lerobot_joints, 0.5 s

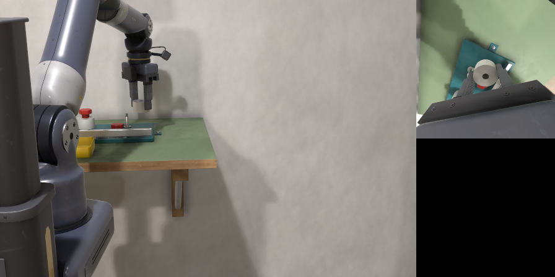R joints 9 44 62 0 75 -149, 600 -89 90, 0 -1 -100, -64 -76 1, 49. Torso joints 451. Camera -867 -366 406, 96 5 -27, 6 -100 0
{"j1.pos": 9.2, "j2.pos": 43.5, "j3.pos": 61.6, "j4.pos": -0.5, "j5.pos": 74.6, "j6.pos": -148.9, "grip.pos": 44, "t1.pos": 451.4}

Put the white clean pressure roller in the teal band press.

{"j1.pos": 3.9, "j2.pos": 46.7, "j3.pos": 57.5, "j4.pos": -0.3, "j5.pos": 75.4, "j6.pos": -143.7, "grip.pos": 36, "t1.pos": 451.5}
